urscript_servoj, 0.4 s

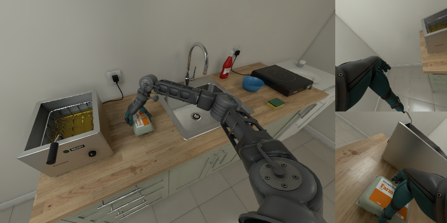R joints 57 63 -51 81 -86 75 136, 573 -411 135, -8 -11 -99, 58 81 -13, 96, tips 15 -12 123, 21 106 124, 4 106 125, -13 107 122. L joints 76 62 -42 115 71 -99 42, 511 300 376, 0 0 -100, -100 0 0, 96, tips 15 12 123, 21 -106 124, 4 -106 125, -13 -107 122. Torso joints 362. Base. Head -60 45. Camera 201 -70 679, 35 -61 -71, -87 -50 0
servoj([0.9949, 1.0986, -0.8839, 1.4096, -1.4933, 1.3105, 2.3751]) # right
rq_move(0) # right
set_thumb([0.015, -0.012, 0.123]) # right
set_index([0.021, 0.106, 0.124]) # right
set_middle([0.004, 0.106, 0.125]) # right
set_ring([-0.013, 0.107, 0.122]) # right
servoj([1.3276, 1.0825, -0.7365, 2.0034, 1.2326, -1.7301, 0.7285]) # left
rq_move(0) # left
set_thumb([0.015, 0.012, 0.123]) # left
set_index([0.021, -0.106, 0.124]) # left
set_middle([0.004, -0.106, 0.125]) # left
set_ring([-0.013, -0.107, 0.122]) # left
set_torso([0.362])
set_base([0.000, 0.000, 0.0000])
set_head([-1.0456, 0.7850])

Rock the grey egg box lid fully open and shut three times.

servoj([0.9511, 1.1706, -0.8664, 1.4338, -1.4462, 1.2965, 2.3291]) # right
set_base([0.000, 0.000, 0.0002])
